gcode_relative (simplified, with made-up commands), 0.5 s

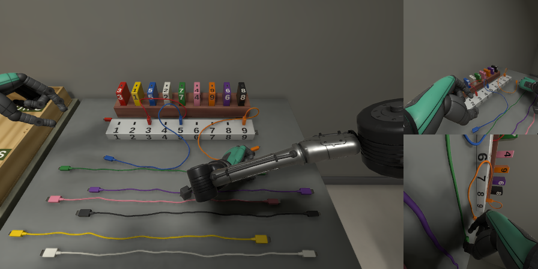R 414 -143 16, 0 -78 -62, 100 1 0, 11, tips 15 28 124, 15 65 126, 6 43 74, -10 40 66, -22 39 59. L 419 310 239, 3 -58 -81, -91 31 -26, 12, tips 15 -28 124, 15 -66 125, 6 -44 75, -10 -40 66, -21 -39 60. Base. Head 0 44. Camera 123 0 520, 65 0 -76, 0 -100 0

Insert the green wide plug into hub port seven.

T1 G91 G1 X-0.1 Y-19.1 Z-4.4 A-0.1 B0.4 C0.0 S11.3
T2 G91 G1 X0.0 Y0.0 Z0.0 A0.0 B0.0 C0.0 S12.4
